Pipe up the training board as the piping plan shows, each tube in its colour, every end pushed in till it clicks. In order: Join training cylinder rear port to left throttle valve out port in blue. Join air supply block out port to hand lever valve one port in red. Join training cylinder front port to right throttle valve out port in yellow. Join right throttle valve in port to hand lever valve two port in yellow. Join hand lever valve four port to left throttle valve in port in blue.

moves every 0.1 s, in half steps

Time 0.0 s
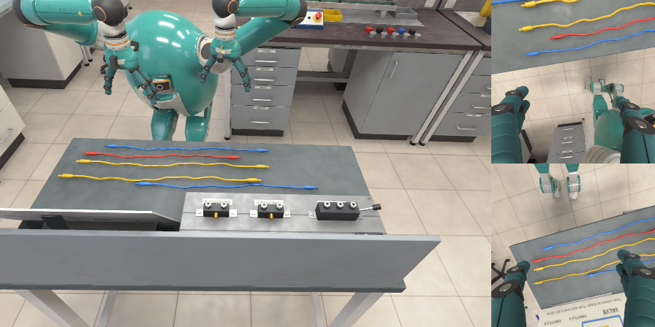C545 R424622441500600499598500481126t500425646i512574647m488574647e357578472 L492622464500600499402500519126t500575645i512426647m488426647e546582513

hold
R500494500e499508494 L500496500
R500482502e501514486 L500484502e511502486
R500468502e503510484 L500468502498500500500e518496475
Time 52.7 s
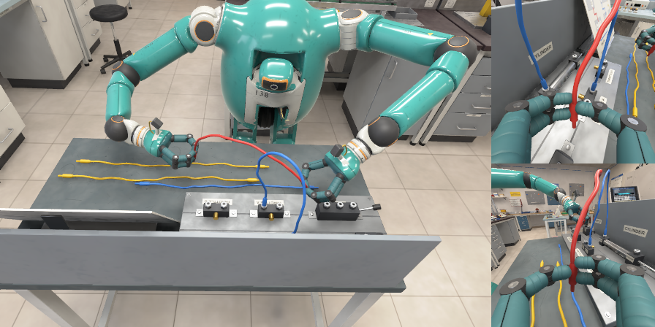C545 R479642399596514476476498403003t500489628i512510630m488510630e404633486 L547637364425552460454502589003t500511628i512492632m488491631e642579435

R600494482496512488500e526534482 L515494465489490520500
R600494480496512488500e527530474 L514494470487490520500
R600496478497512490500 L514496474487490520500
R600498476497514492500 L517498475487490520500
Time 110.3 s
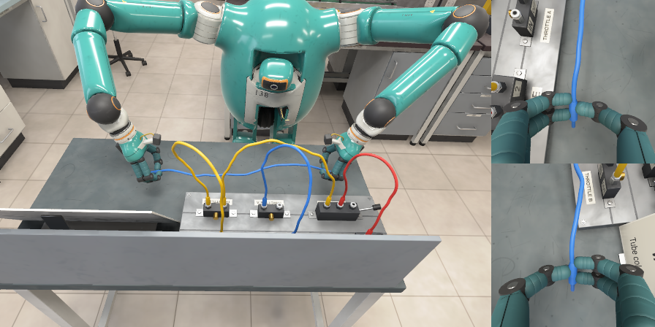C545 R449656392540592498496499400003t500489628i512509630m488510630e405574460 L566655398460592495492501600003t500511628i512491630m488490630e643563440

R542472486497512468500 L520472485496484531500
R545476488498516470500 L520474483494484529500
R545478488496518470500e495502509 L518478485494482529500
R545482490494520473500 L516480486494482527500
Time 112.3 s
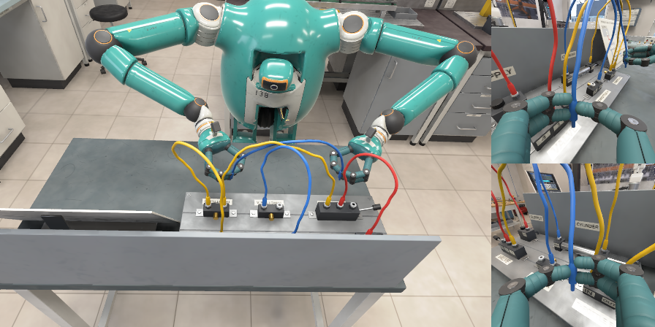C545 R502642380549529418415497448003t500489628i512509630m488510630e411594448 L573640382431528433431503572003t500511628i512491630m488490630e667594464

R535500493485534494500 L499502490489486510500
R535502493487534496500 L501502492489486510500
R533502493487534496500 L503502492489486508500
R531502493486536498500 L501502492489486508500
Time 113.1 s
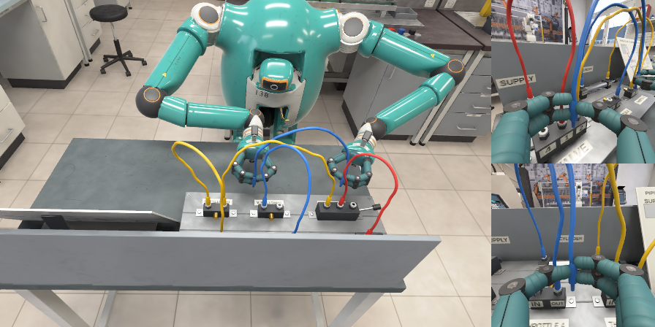C545 R517642376498507400400497502003t500489628i512509630m488510630e444624430 L575640377447507416416504554003t500511628i512491630m488490630e665607463

R533504491488534502500e592570505 L509504491491486505500
R538502486490530503500e594556507 L514502484491488505500
R544508486492526503500e591546511 L521508481492492503500
R550510483494518501500e583538514 L527508478494494503500
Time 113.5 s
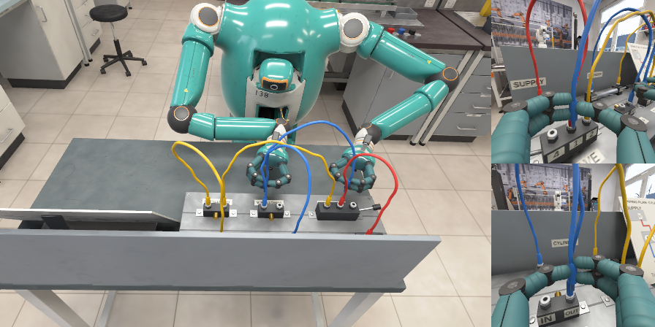C545 R523643373477501403403496523003t500489628i512509630m488510630e465638432 L577640374454500411411504546003t500511628i512491630m488490630e664612463

R550508483496510501500e569528514 L529506478498496500500
R538508484e548522513 L524506482500498500500
R527504488e528514510 L518502487
R513502494 L511502492
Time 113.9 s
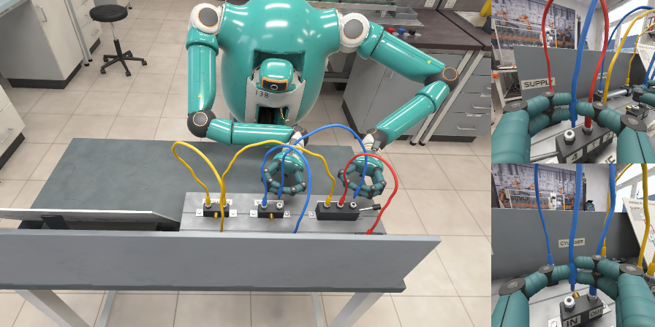C545 R533644370470498405405496530003t500489628i512509630m488510630e476643435 L584641370456497410410504544003t500511628i512491630m488490630e664612464

hold
hold
hold
hold
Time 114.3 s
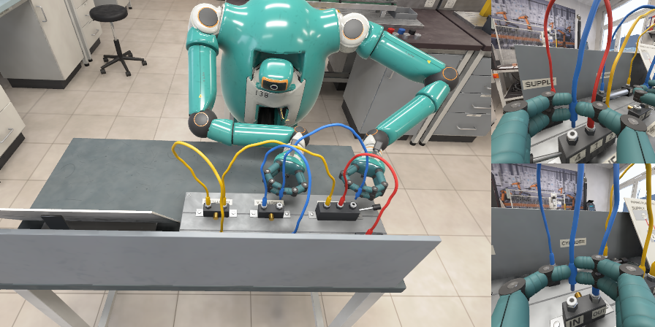C545 R534644369471498404405496530003t500489628i512509630m488510630e477643435 L584641369456498410410504544003t500511628i512491630m488490630e664612464

R500502502
R505510507502500502500e504516514 L503506506503500495500
R508518511e509528523 L503512508505500493500
R505518505500500502500e507524521 L500512502
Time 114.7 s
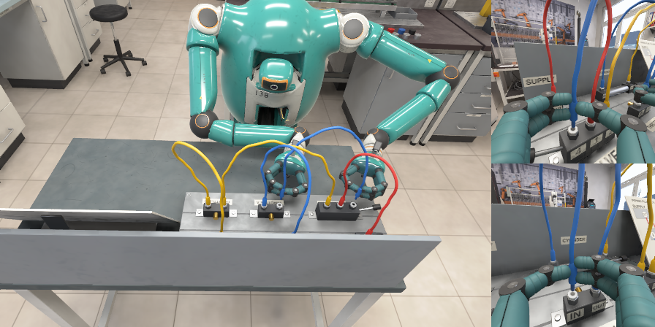C545 R534646370471499404404495529003t500489628i512509630m488510630e478646437 L585643370456500410410505544003t500511628i512491630m488490630e665611464

R499514494500500502500e502516516 L497512494
R497512490e500514512 L495512491
R497512490e500512512 L495512491
R497510492e502512512 L497508492
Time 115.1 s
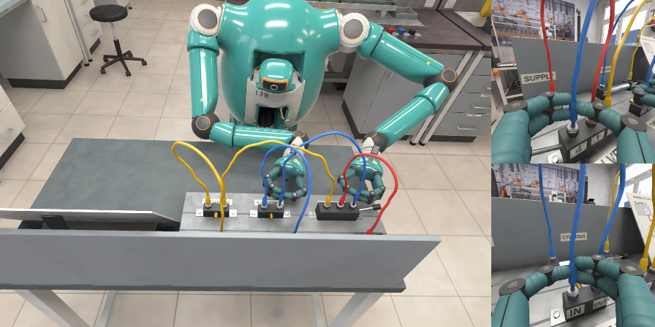C545 R534649369471499404405495529003t500489628i512509630m488510630e478649441 L584646368456501410410505544003t500511628i512491630m488490630e663613463

R499506494e502510512 L497504494
R499506494e501512510 L497508496
R499504496e501510510 L497506496
R500506500 L500508500
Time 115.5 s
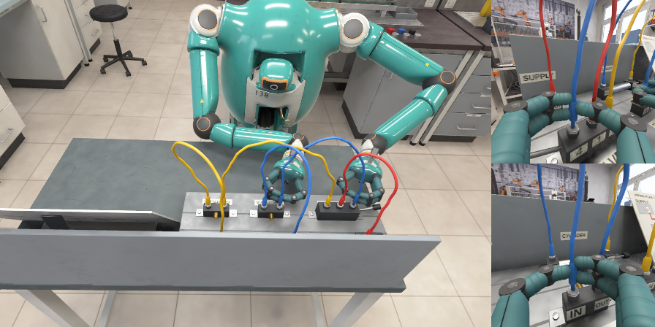C545 R534650368471499404405495529003t500489628i512509630m488510630e479652443 L583647367456501410410506544003t500511628i512491631m488490630e663614462

R500506502 L500508502
R500508502
hold
L500504502i500516490m500516491
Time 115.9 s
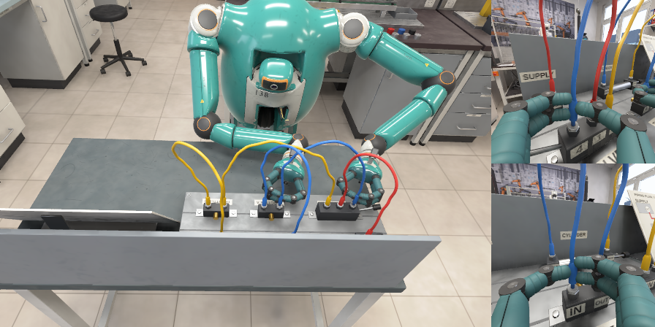C545 R534651368471499404405495529003t500489628i512509630m488510630e479652444 L584647368456501410410506544003t500511628i512491631m488490630e663615463

hold
hold
R500512500 L500514500
R500522500502500500500 L498522500502500500500
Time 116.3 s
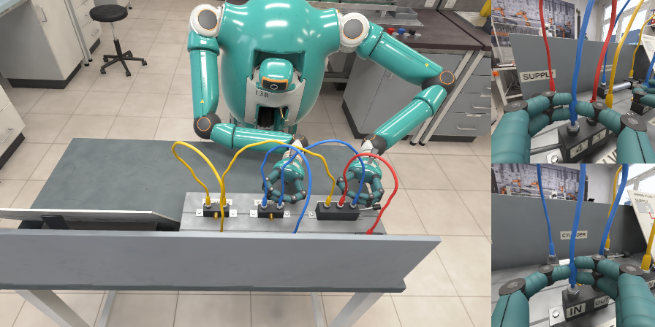C545 R534652368471499404405495529003t500489628i512509630m488510630e479652444 L584648368456501410410506544003t500511628i512491631m488490630e663615463

R500526500 L498526500
R500530500504500499500 L500530500504500497500
R500536498506500499500 L500536500506500497500
R500534498506500499500t500517489i500484491m500484490 L500538502508500499500
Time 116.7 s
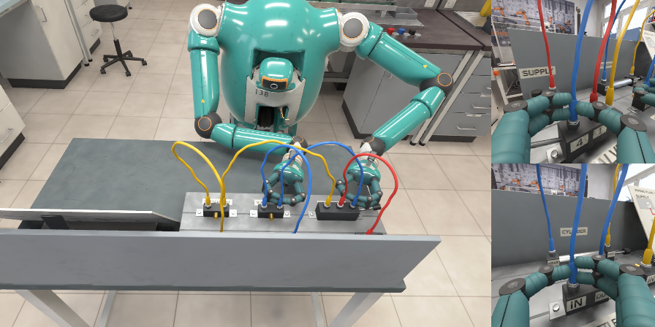C545 R534654368471499404404496529003t500489628i512509630m488510630e479653445 L584650368456501410410507544004t500511628i512491631m488490630e662617462

R500534500 L500534500
R500532498 L498532500
R500520498505500503500 L498520500504502499500
R500508498503500504500 L500510500500502502500
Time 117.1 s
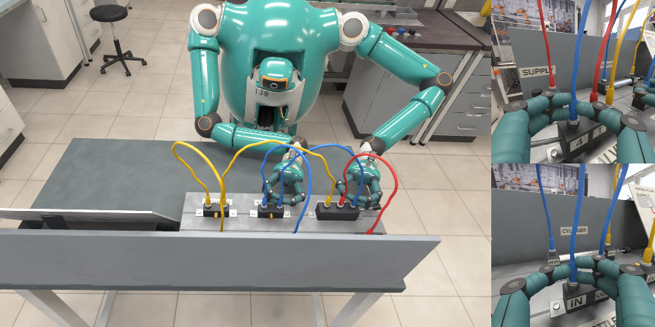C545 R534654369471500404404496529003t500489629i512510631m488510631e479653445 L584650368456502410410506544004t500511628i512491631m488490631e662616462

R500502498498500502500 L500502500
R500496498 L498496500
R500496498 L498496500498500500500
L498498500
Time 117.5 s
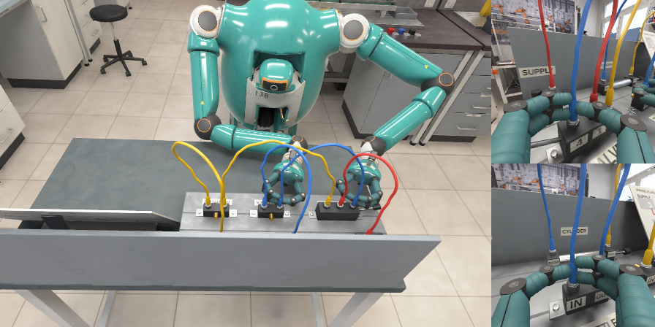C545 R534654368471500404404495529003t500489628i512510631m488510631e479654445 L584650368456502410410506544003t500511628i512491631m488490631e663616463

R500504500 L498504500500500500500
R500510500500502500500t500517488m500483490e502494500 L498510500
R500506500t500511492i500489493m500489493 L498506500t500489492i500510493m500511493
R500502500t500501498i500500497m500499497 L498502500t500499499i500500498m500500498
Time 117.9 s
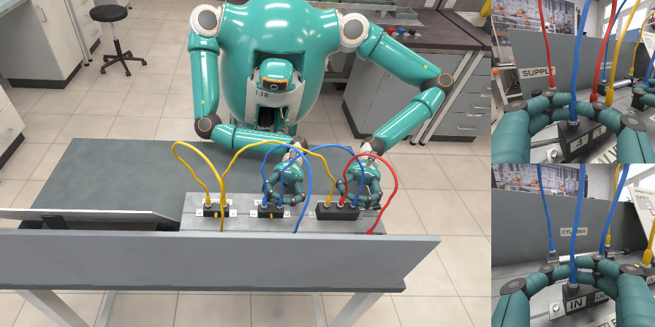C545 R534654368470499404405495530003t500489628i512510631m488510631e479653444 L584650368456501410410506544004t500511628i512491631m488490631e662617463

Rt500493501i500508500m500507500 Lt500507502i500492500m500493500
Rt500491501i500509500m500508500 Lt500509502i500491500m500492500
Rt500491502i500509500m500508500 Lt500509502i500491500m500492500
R498502500500500500500t500495501i500504500m500504500 Lt500505500i500495500m500496500
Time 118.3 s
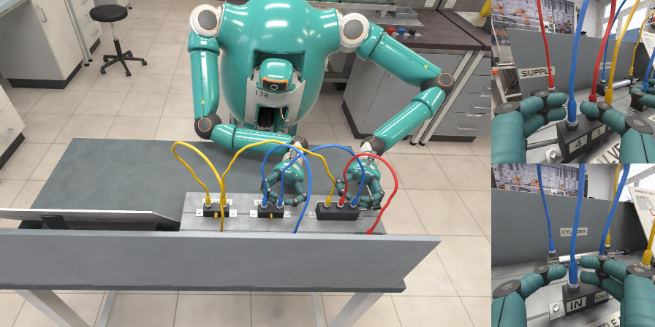C545 R534653368470500405405495530019t500481629i512517630m488517630e479653444 L583650368456502410411506544019t500519630i512483630m488483631e662616463

Rt500499500i500501500 Lt500501500i500499500m500499500
R500504500t500501500
Lt500499500
L502504500
L502506500
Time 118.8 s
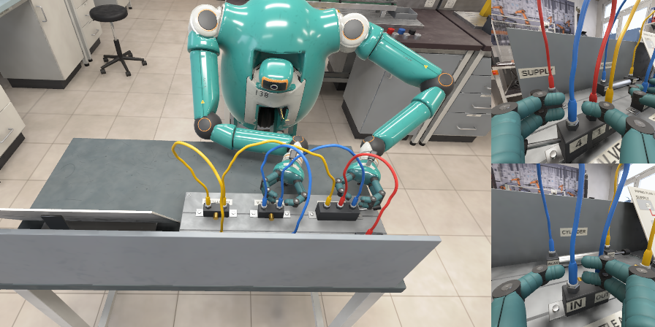C545 R534653368470499404405495530021t500481630i512519630m488519630e479653444 L583650368456502410410506544021t500520629i512482630m488481630e662616463

hold
hold
hold
R501502506 L503500508
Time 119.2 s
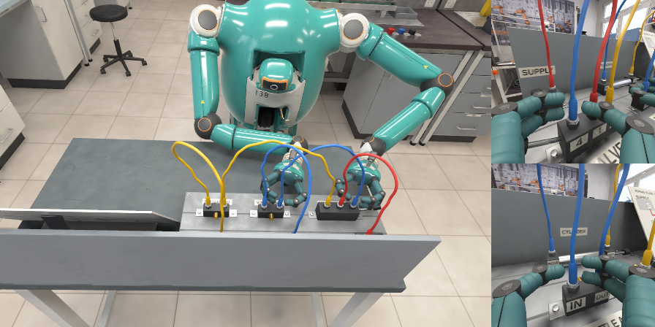C545 R534653369470499404405495530021t500481630i512519630m488519630e479653444 L584650368456502410410506544021t500519629i512482630m488482630e662617463

R504498516 L508498515
R510492529 L514492528
R512484541e504514516 L520484542
R507478546500496500500e494524527 L529478548
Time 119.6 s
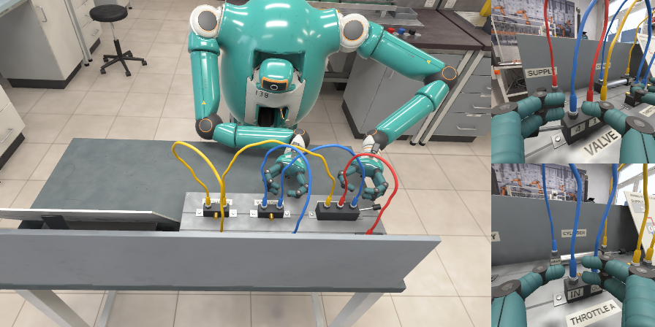C545 R536651376471500404404495529021t500481630i512519630m488519630e480654446 L588647375456502410410506544021t500519629i512482630m488482630e666613468

R496476545500490500500e480528533 L533474548
R483476537500484500500e454526533 L538476541
R468478531500478500500e429518524 L543480532
R455482523498472500500e401504514 L546482524
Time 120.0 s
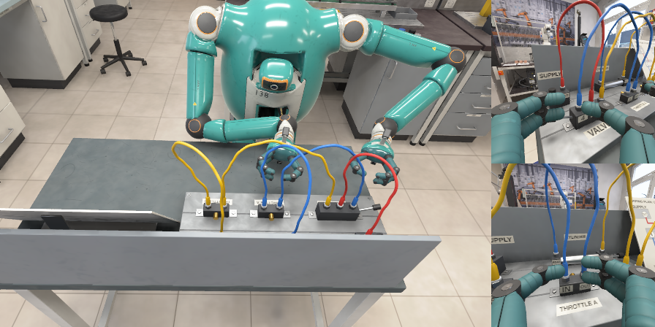C545 R533646383482500402402495518021t500481630i512519630m488519630e470660453 L595643383456502410411506544021t500519629i512482630m488482630e671603477

R450486517498466500500e382488511 L547484520
R446484516500464500500 L549486519
R446484516500466500500 L549486519500498502500
R448486516500466500500 L549486517
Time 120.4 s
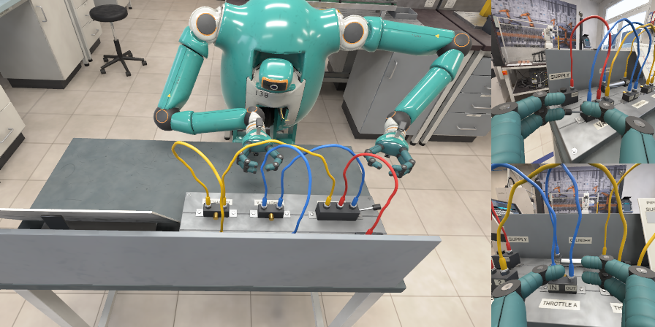C545 R520642387512500401401495488021t500481630i512519630m488519630e443655456 L608638388456502410410505544021t500519629i512482630m488482630e674593484

R450486515500468500500 L549486517
R453488513500470498500 L545488516
R461490510500474498500 L536490513
R473492508500482500500 L525494508
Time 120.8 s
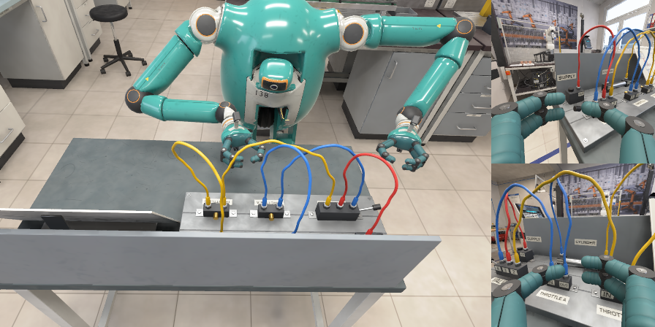C545 R511639391533499406406495467021t500481630i512519630m488519630e421642462 L616636392456501410411505544021t500519629i512482630m488482630e674585489

R484496504500490502500 L517496504
R492498501
R498500500 L502500500
hold
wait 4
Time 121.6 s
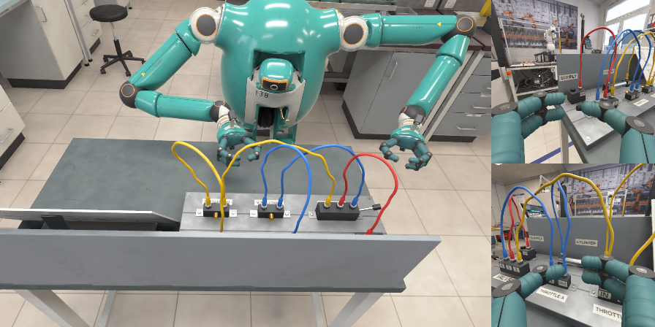C545 R510639391536500407407494465021t500481630i512519630m488519630e416638464 L618635392456501410411505544021t500519629i512482630m488482630e674583490

L500498500
hold
hold
hold
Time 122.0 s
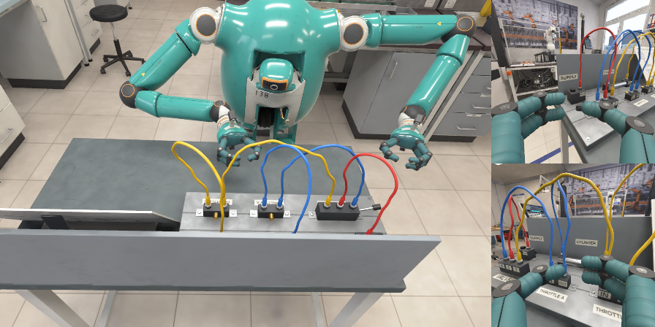C545 R510639391536500407407494465021t500481630i512519630m488519630e416638464 L618635392456501410411505544021t500519629i512482630m488482630e674583490

hold
hold
hold
hold
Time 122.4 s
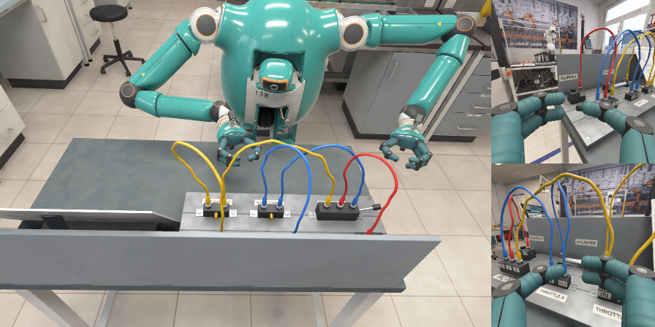C545 R510639391536500407407494465021t500481630i512519630m488519630e417638464 L618635392456501410411505544021t500519629i512482630m488482630e674583490

hold
hold
hold
hold
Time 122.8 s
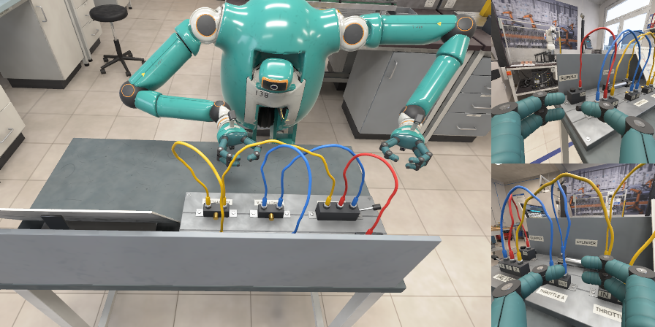C545 R510639391536500407407494465021t500481630i512519630m488519630e417638464 L618635392456501410411505544021t500519629i512482630m488482630e674583490

done
